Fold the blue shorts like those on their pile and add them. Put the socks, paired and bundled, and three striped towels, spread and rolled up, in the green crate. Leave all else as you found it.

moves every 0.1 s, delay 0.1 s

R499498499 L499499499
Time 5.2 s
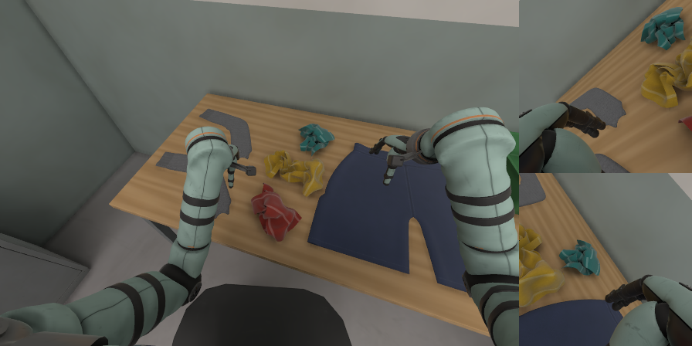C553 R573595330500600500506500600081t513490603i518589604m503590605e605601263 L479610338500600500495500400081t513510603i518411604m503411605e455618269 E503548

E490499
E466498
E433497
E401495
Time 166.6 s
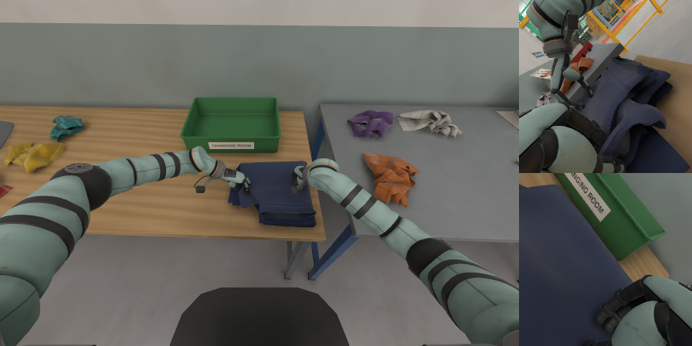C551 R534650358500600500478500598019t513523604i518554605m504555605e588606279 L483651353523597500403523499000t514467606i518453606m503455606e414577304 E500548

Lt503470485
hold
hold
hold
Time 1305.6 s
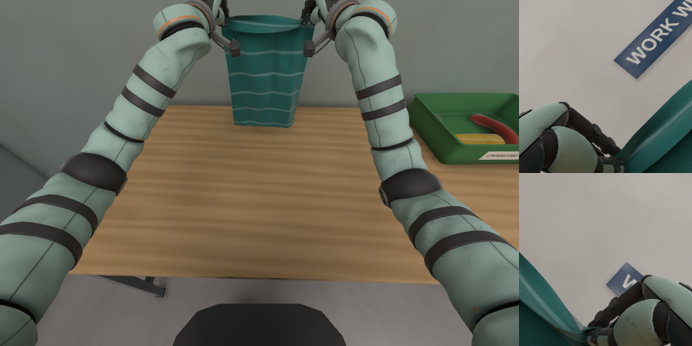C552 R526534396478556580486417554000t514533605i519542605m502538606e569577301 L477534396513556582492583444000t513469606i518456606m501457605e426569303 E500543

hold
hold
hold
hold
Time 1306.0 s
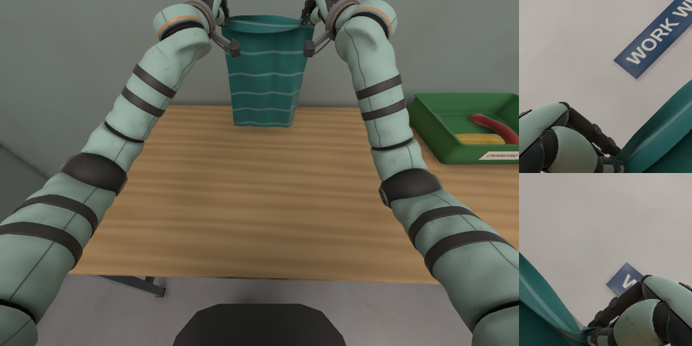C552 R526534396478556580486417554000t514533605i519542605m502538606e569577301 L477534396513556582492583444000t513469606i518456606m501457605e426569303 E500543

hold
hold
hold
hold
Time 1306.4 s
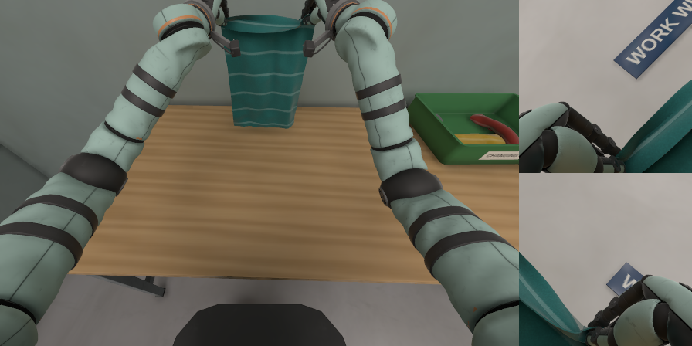C552 R526534396478556580486417554000t514533605i519542605m502538606e569577301 L477534396513556582492583444000t513469606i518456606m501457605e426569303 E500543

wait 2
R500505499500500499500 L499505499
R500513499499500499500 L499513500498500501500
R501521499497500499500 L500521500497500501500
R500525498496500498500 L500526498496500501500
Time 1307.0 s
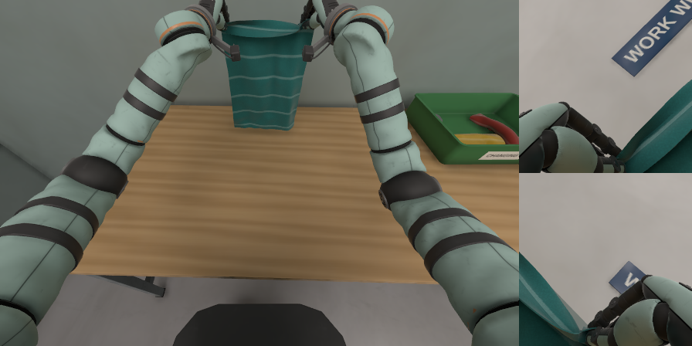C552 R526538396478557579485418555000t514533605i519542605m502538606e569579300 L477537396512557581491582443000t513469606i518456606m501457605e425571303 E500543

R500524490495500498500 L500524490495500501500
R500520480495500498500 L499519481494500501500
R500517475495500498500 L499516475494500501500
R500515473494500499500 L499515473494500501500
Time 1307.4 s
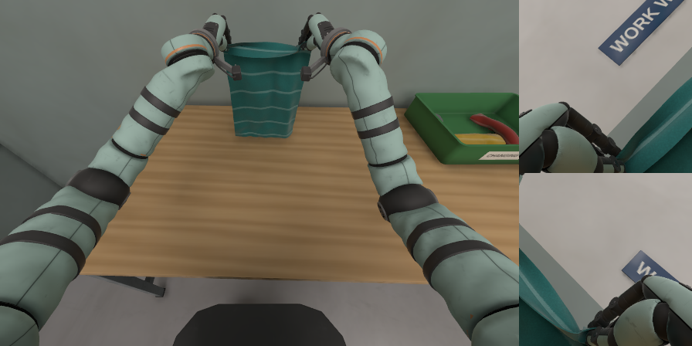C552 R526547393480562576483422560000t514533605i519542605m502538606e570586297 L478547394512562577490578439000t513469606i518456606m501457605e424577300 E500543

R500516474494500499500 L499516474494500501500e493514492
R500518475494500498500 L499518475495500501500e493514491
R500518476494500498500 L499519476495500501500
R500518476495500498500 L500518476494500501500
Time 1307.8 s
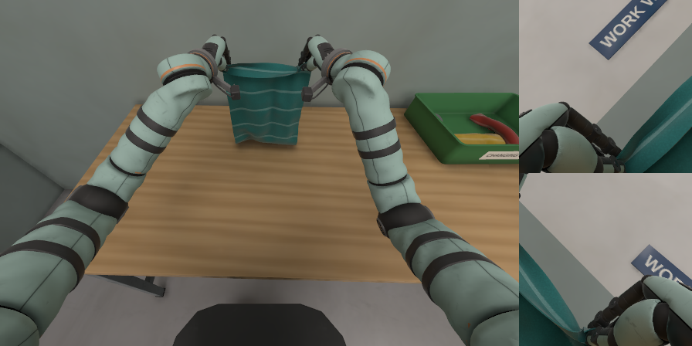C552 R526556381481569570481428567000t514534605i519542605m502538606e571593292 L477556382511569572489572432000t513469606i518456606m501457605e421584296 E500543

R500518476495500499500 L500518475494500501500
R500519476494500499500 L499518475494500501500
R500519476494500498500 L499519476494500501500
R500519476494500498500 L499519477494500501500
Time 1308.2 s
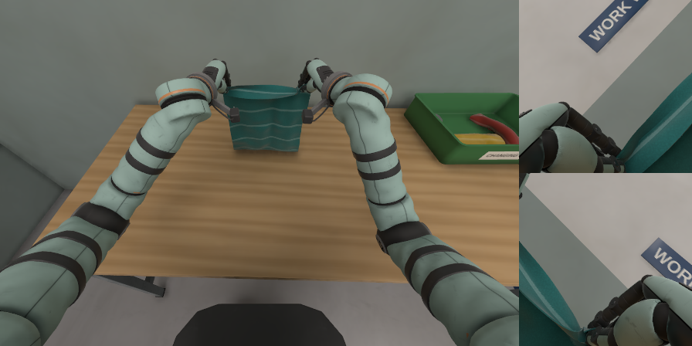C552 R526565371483575564480433572000t514534605i519542605m502539606e572600286 L477565371510575566489566426000t513469606i518456606m501457605e420592291 E500543

R500520477494500498500 L499519477494500501500
R500520477494500498500 L499520477494500502500e498512489
R500520477493500498500 L500520477493500502500e498511489
R500520478493500498500 L500520477493500501500e500512489
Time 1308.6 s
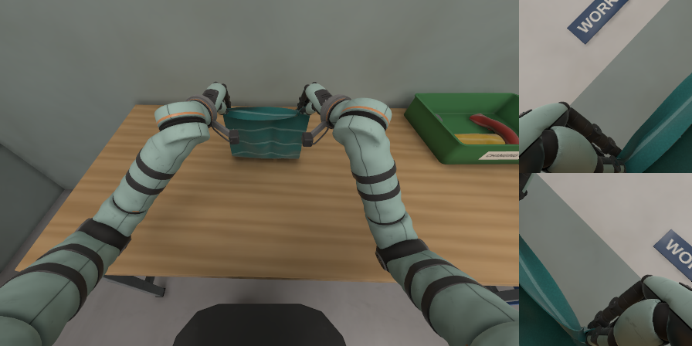C552 R526574361485580558479440577000t514534605i519542605m502539606e572606280 L477574362509580559487560421000t513469606i518456606m501457605e420598286 E500543

R500520478493500498500 L499520478493500501500
R500521478493500498500 L499521478493500502500
R500521478493500498500 L499520478493500502500
R500521478493500498500 L499521478493499501500
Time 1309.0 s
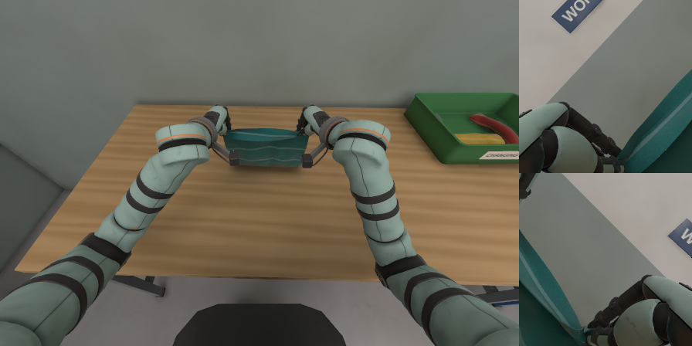C552 R526584351487586550477449583000t514534605i519542605m502539606e572612273 L477584352508586551486551415000t513469606i518456606m501457605e420604280 E500543

R500521479494500498500 L499521478493499501500
R500521479494500498500 L499521479494500501500
R500521479493500498500 L499521479494500501500
R500522479493500498500 L499521478493500502500e498509485
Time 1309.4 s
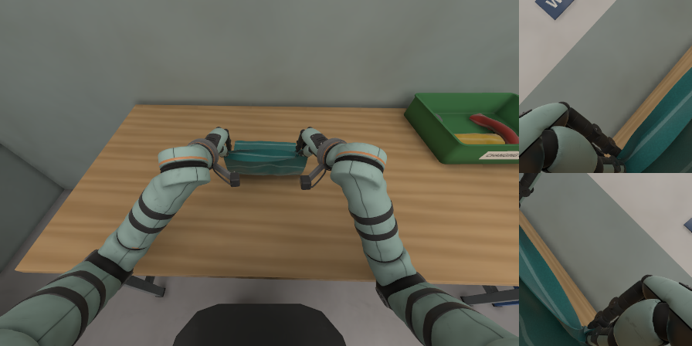C552 R526594342489590542476457587000t514534605i519542605m502539606e572617266 L477594343507590542486543411000t513469606i518456606m501457605e420610274 E500543

R500522478495500498500 L500522478494500502500
R501521478496500498500 L499521479496500501500
R501521479496500499500 L499521479496500501500
R500522479495500499500 L499522479496500501500
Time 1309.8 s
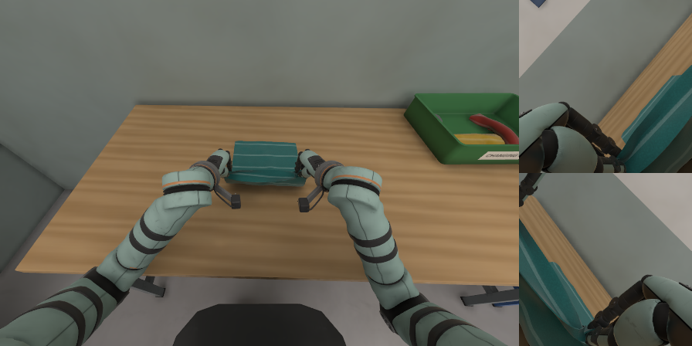C552 R526604333491593535475464590000t514534605i519542605m502539606e572621256 L477604334505593535486536408000t513469606i518456606m501457605e419615266 E500543

R500523479495501499500 L499522479496500501500
R500521480496500499500e507504479 L499521480496500500500
R501517484497500499500e508502484 L499517483496500500500
R501512488498500499500 L499511488
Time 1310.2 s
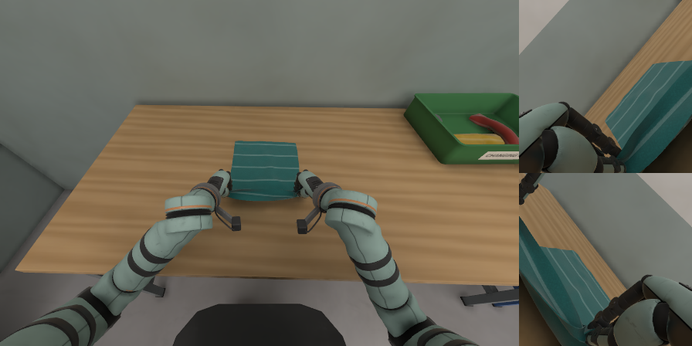C552 R526614325492595529475470592000t514534605i519541605m502539606e574623246 L476614325505595530486530406000t513469606i518456606m501457605e417619257 E500543

R501505494 L499505494
hold
R500499499
hold
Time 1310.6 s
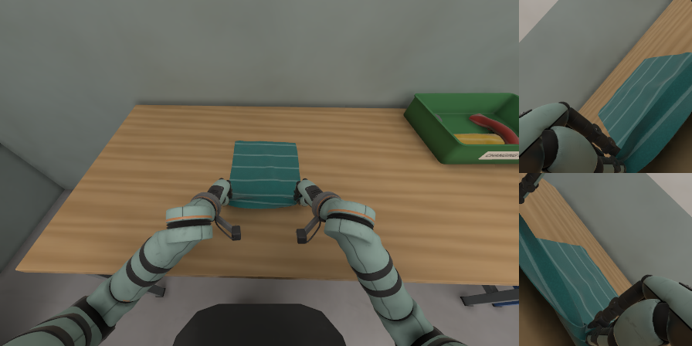C552 R526618322493596527475472592000t514534605i519541605m502539606e576624243 L476618322505596528486528405000t513469606i518456606m501457605e416619254 E500543

hold
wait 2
R501501496499500499500 L500501496499500501500
R500505493498500499500 L501505493498500501500e498500498
R500508490498500499500 L501508491498500501500
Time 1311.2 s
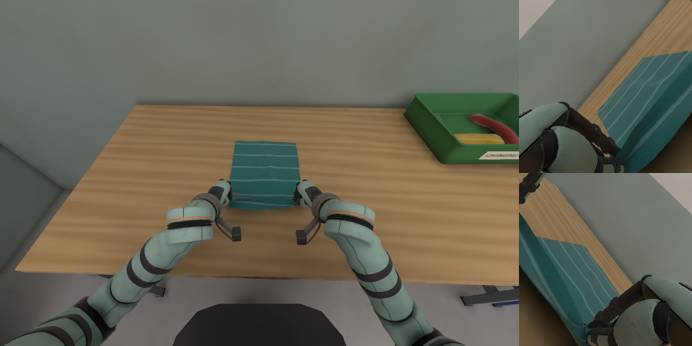C552 R526618321493596527474472593000t514534605i519541605m502539606e576624242 L476618322504596527485527405000t513469606i518456606m501457605e417620254 E500543

R500509488497500499500 L501509489497500501500
R500510487497500499500 L501510488497500501500
R500510487497500499500 L501510489497500501500
R500510487497501499500 L500510489497500500500
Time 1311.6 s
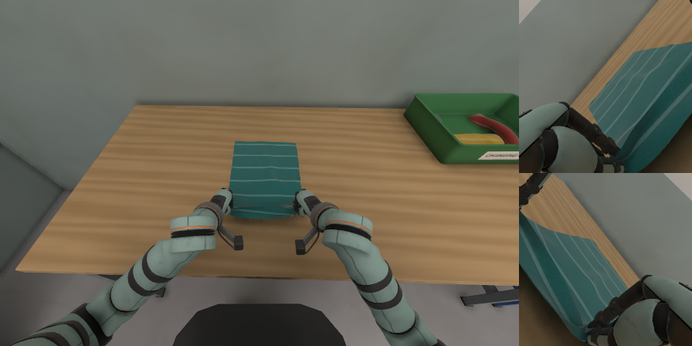C552 R525623316494597522474477594000t514534605i519541605m502539606e576625238 L477623317503597523485523404000t513469606i518456606m501457605e416620251 E500543

R500510487497501499500 L500510489497500500500
R499510486497500499500 L499510489497500501500
R500509487497500499500 L499509490497500501500
R500507490498500500500 L500506493
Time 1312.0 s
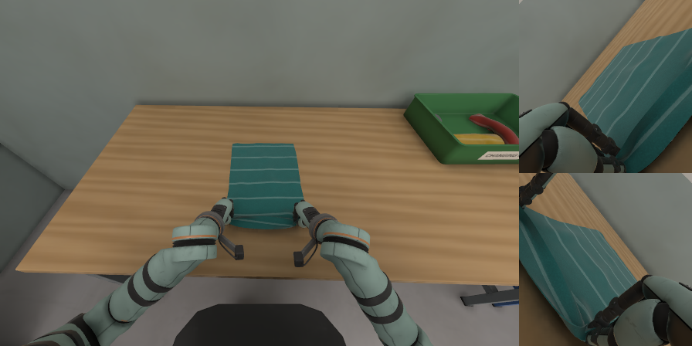C552 R525628310496598518475481595000t514534605i519541605m502539606e576625232 L477628313502598518485519403000t513469606i518456606m501457605e416621247 E500543

R500505493 L500504495499500500500
R500502496499500500500
hold
hold
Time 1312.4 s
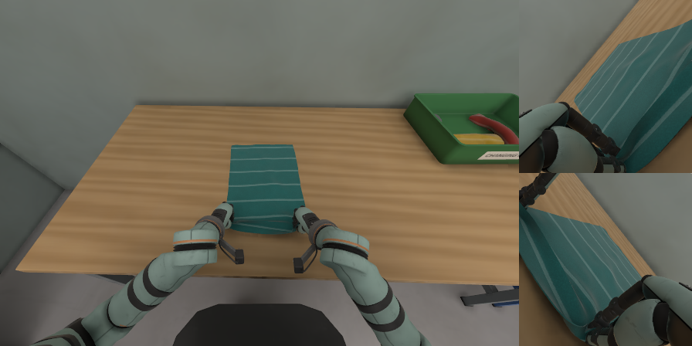C552 R525630308496599516475483595000t514534605i519541605m502539606e577625229 L477630311502599517485517403000t513469606i518456606m501457605e415622245 E500543

Ri497484492m502491495 Lt503471487i498518492
Rt501516492i498492496m501499497 Lt502480492i498510496m502502498
Rt499497498i499509500m500513499 Lt500500498i500494500m502489500
Rt499484500i500520501m500519500 Lt500514499i501483500m502482500
Rt499481500i500521500m501521500 Lt500517499i501480500m501482500
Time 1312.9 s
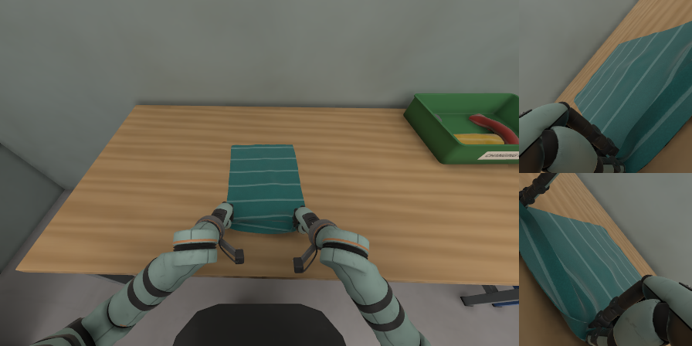C552 R525630308496599516475483595000t514534604i518543605m503542605e576625229 L477630311502599517485517403001t513468605i517455606m502454606e415622245 E500543

Rt499483500 L500499499t500516500i500484499
Rt500492500i500506499 Lt500508500i500494499m500495500
Rt500498500 Lt500502500
Ri500499500 Li500501500
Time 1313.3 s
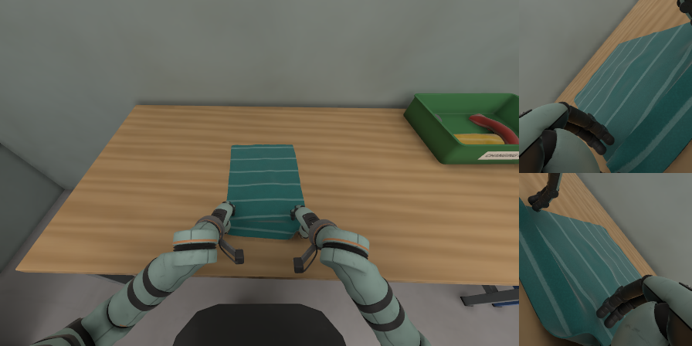C552 R525630308496599516475483595034t513516604i518563605m504562605e577625229 L477630311502599517485517403035t513484605i518436605m503437606e415622245 E500543

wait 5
R500498499 L500498499
R500495497500499500500 L500495497
R500491496 L500492496500501499500
R500489496 L500490497
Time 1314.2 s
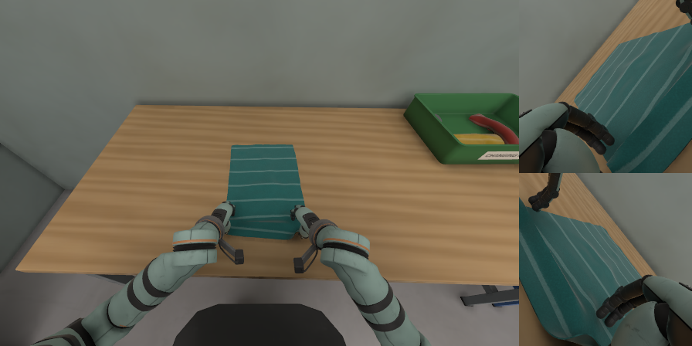C552 R525630307496599516474483595034t513516605i518562605m504563605e577625229 L477630311502599517485517403034t513484605i518437605m503437605e416622244 E500543

R500489498 L500489498e503501504
R500489500 L501489499e505501505
R501489501 L500489500e506501504
R500489501 L500489500e507501504
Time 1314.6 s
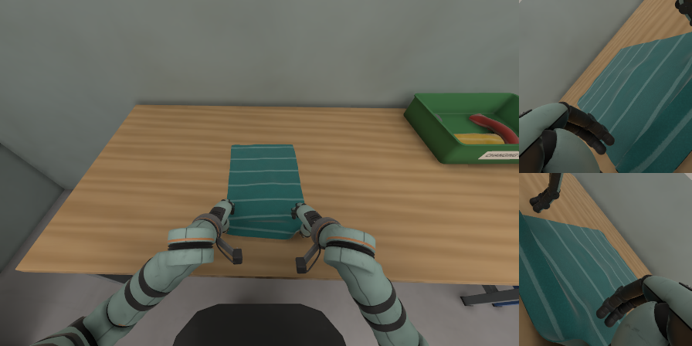C552 R525625307496599516474483595034t513516605i518562605m504563605e574626231 L477625310503599517484517403034t513484605i518437605m503437605e417622246 E500543

R500489501 L500489501e507501504
R500489502 L500489502e507500505
R500490504 L500490502
R500494502 L500494501
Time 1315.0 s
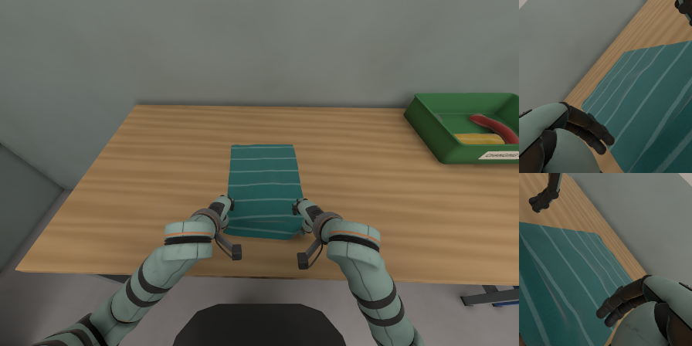C552 R525621308495599516474483595034t513516605i518562605m504563605e571626234 L477621311503599517484517403034t513484605i518437605m503437605e420623247 E500543

R500497500 L500497500
hold
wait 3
R500499500
hold
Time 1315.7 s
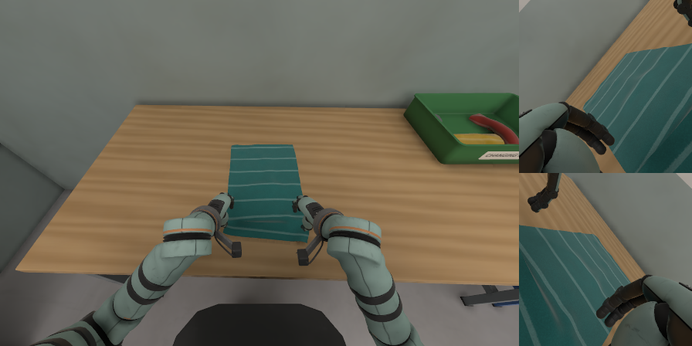C552 R525620309496599516474483595034t513516605i518562605m504563605e570626235 L477620311503599517484517403034t513484605i518437605m503437605e421623248 E500543

R500499500
hold
R500499499
hold
L501500500501500500500
L501502500502500500500
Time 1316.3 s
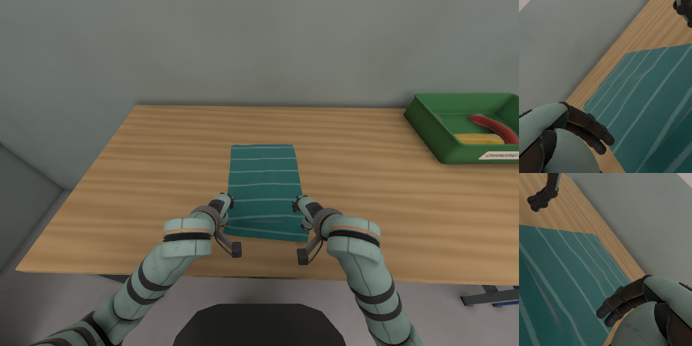C552 R525620309496599516474483595034t513516605i518562605m504563605e570626235 L477620311503598517484517403034t513484605i518437605m503437605e421623248 E500543

L501505500504500499500
L502509500505499499500
L502510500506499499500
L501510499507500499500
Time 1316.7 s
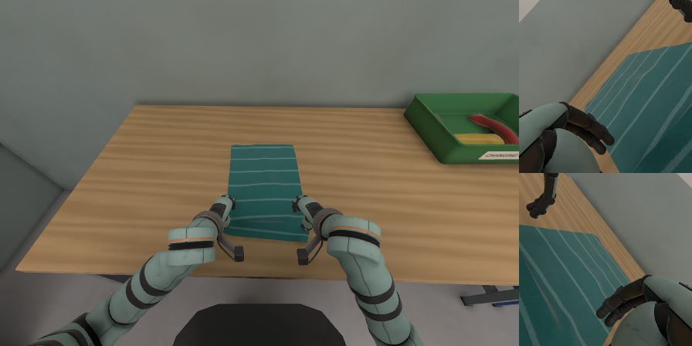C552 R525620309496599516474483595034t513516605i518562605m504563605e570626235 L478623312504597523485523404034t513484605i518437605m503437605e417622247 E500543

L501511499506500499500
L501511498504500499500
L500509498
L500506499
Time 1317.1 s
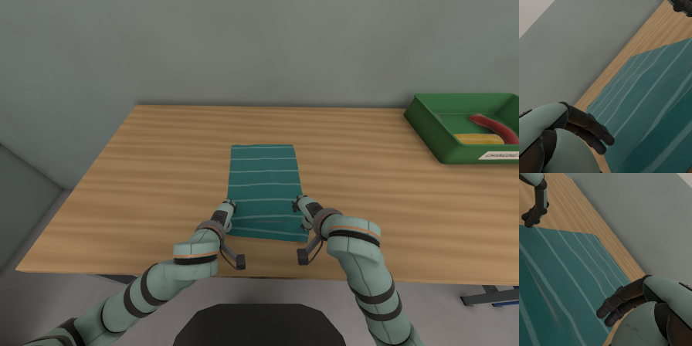C552 R525620309496599516474483595034t513516605i518562605m504563605e570626235 L478628312504595530486530406034t513484605i518437605m503437605e412621244 E500543

L500503500
hold
hold
hold
L500499497
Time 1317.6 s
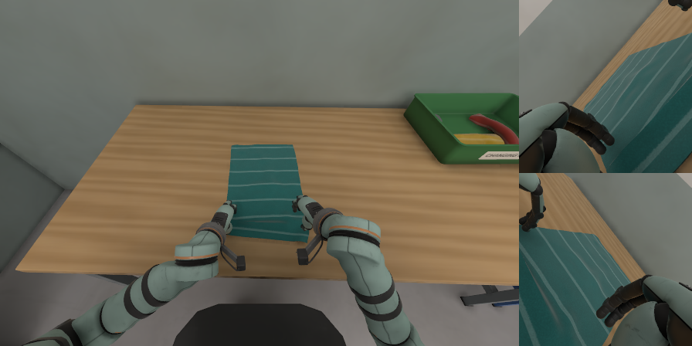C552 R525620309496599516474483595034t513516605i518562605m504563605e570626235 L478630312505595530486531406034t513484605i518437605m503437605e411620244 E500543

L499499494
L499499492
L500499491
L500499491
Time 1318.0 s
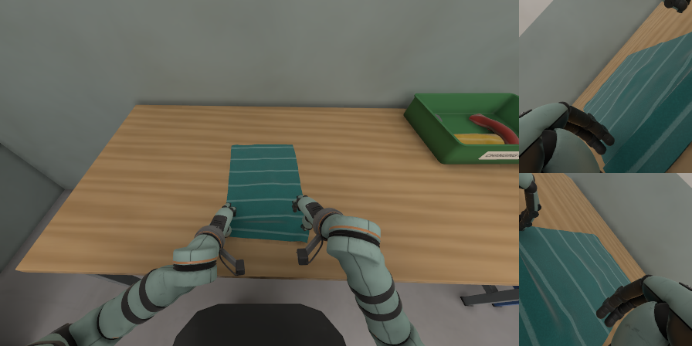C552 R525620309496599516474483595034t513516605i518562605m504563605e570626235 L478630310505595530486531406034t513484605i518437605m503437605e410620242 E500543

L499499492
L499500492
L499500491
L499499491
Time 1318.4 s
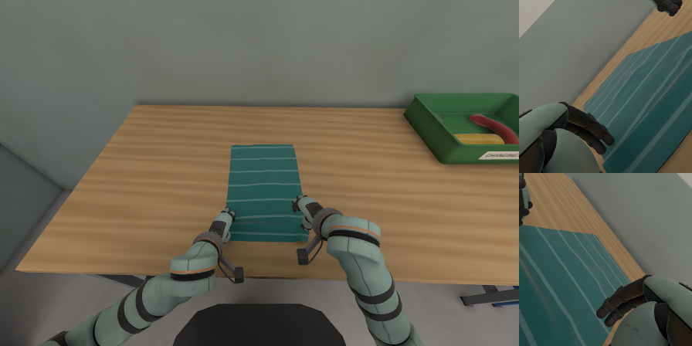C552 R525620309496599516474483595034t513516605i518562605m504563605e570626235 L478631306505595530486531406034t513483604i518437605m503437605e410621239 E500543

L499499491500501500500
L500500493t500501500
hold
L500499499t500502500
